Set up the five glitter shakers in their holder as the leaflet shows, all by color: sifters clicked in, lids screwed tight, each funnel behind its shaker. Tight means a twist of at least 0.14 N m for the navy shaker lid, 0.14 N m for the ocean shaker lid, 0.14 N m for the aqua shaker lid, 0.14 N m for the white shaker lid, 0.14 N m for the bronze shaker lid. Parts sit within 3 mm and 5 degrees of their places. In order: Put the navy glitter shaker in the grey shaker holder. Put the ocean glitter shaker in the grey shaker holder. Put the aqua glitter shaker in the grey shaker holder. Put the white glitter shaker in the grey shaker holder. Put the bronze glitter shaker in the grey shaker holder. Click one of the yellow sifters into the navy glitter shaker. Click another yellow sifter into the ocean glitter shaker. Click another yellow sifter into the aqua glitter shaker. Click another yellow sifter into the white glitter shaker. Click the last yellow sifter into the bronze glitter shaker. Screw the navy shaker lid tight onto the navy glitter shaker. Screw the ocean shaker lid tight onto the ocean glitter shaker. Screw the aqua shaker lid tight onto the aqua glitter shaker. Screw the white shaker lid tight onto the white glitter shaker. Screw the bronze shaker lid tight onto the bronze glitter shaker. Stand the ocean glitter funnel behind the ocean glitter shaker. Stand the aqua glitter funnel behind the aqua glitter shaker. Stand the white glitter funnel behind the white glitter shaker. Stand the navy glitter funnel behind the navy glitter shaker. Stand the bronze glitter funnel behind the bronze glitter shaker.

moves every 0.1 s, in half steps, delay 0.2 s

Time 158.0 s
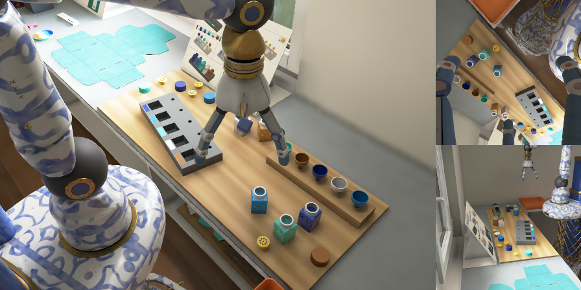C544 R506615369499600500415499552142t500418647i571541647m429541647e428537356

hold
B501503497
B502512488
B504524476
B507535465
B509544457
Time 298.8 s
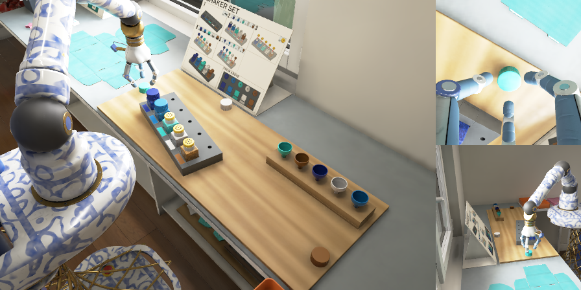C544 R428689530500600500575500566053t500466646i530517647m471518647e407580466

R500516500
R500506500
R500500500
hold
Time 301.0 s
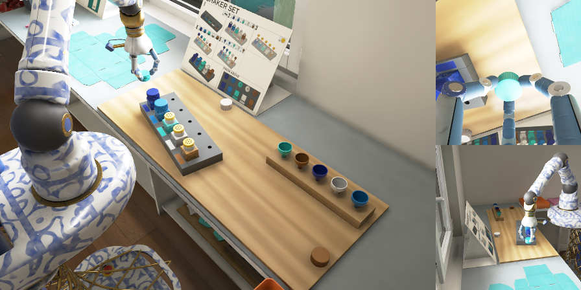C544 R432675522500600500517499598034t500476645i522512645m479514645e413567456

R535474430498402499500e537460446
R534478432498402499500e535464445
R534482432498402499500e533468446
R535486430498402499500i467482477m532478476
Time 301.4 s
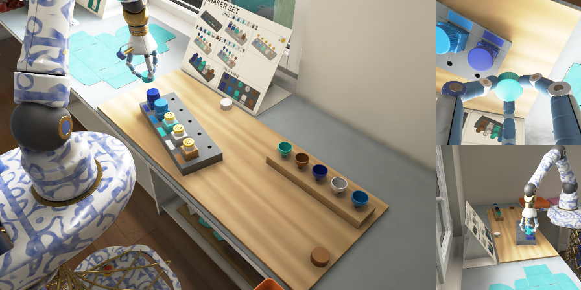C544 R439668508500600501447500585034t500476645i522512645m479514645e421556445

R536488428498402499500
R536488428498402499500
R535488430498402499500
R535488430498402499500
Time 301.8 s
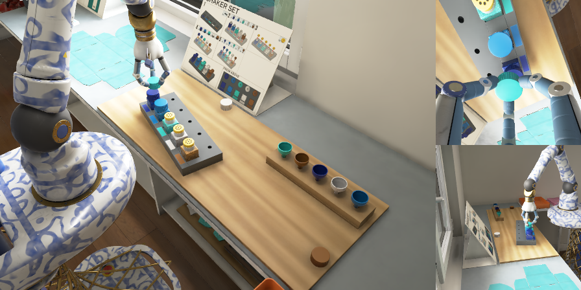C544 R446665493500600501404500527034t500476645i521513645m478513646e427550433

R535492430498404499500
R536500428498406499500
R532512431498414499500
R524526452500440500500
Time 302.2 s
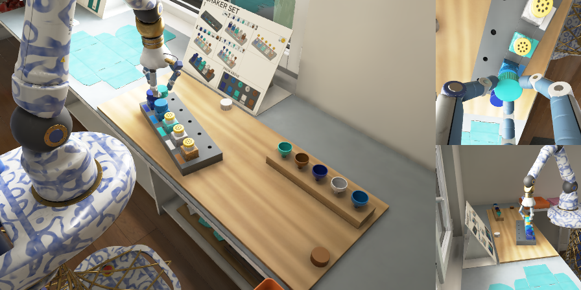C544 R454662477500600500410500456033t500476645i521513645m478513646e431545421

R513534473500470500500
R505524489t500525487i468481479
hold
hold
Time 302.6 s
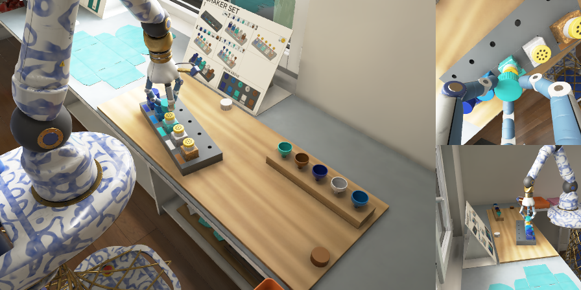C544 R459667467500600500439500421033t500476645i521513645m478513646e435545416

hold
R500510500500494500500
R500520500499490502500
R500522500
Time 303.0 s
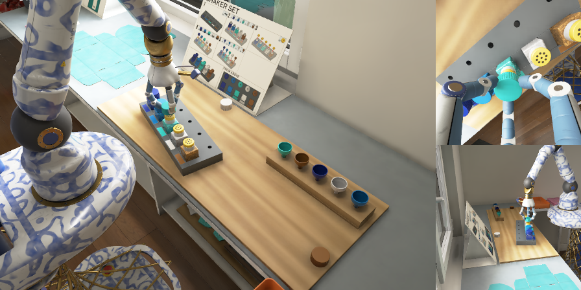C544 R459668466500600500439500421034t500475645i521513645m478513646e436545416

R500520500500498500500
R498518499e517508507
R500516500e520508504
R500514500e516508502
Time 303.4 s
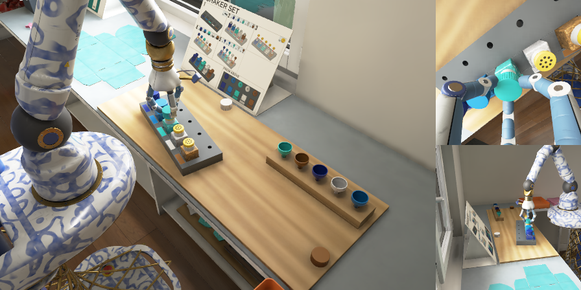C544 R459673466499600500443499418034t500475645i521513645m478513646e439547419

R500510500500504500500e510506502
R500506500500528500500
R500506500500556500500
R500504500500582500500
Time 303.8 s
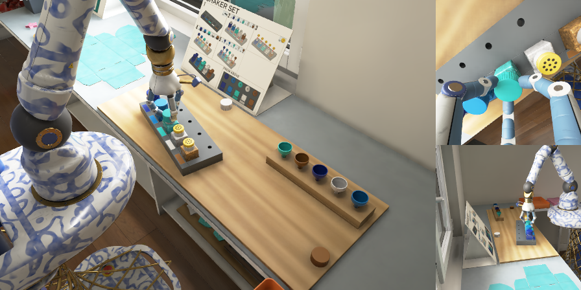C544 R459675466499600500442499418033t500475645i521512645m478513645e442549419

R500504500500600500500
R500506500500610500500
R500506500500612500500
R502504501500610500500
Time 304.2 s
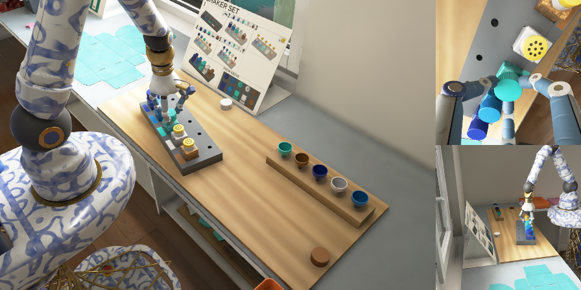C544 R459676466500600500408500461033t500475645i521512645m478513645e439548421

R502506501500610500500
R502506501501610498500
R502504501501610498500
R502506501500612500500
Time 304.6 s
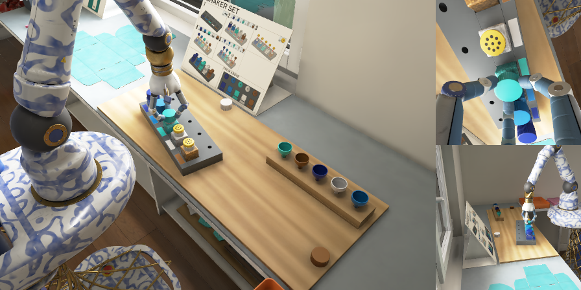C544 R459676466500600500409500541033t500475645i521512645m479513645e434547425

R502506501500612500500
R502506501500610500500
R502506501500610500500e472506525
R502506501501610498500
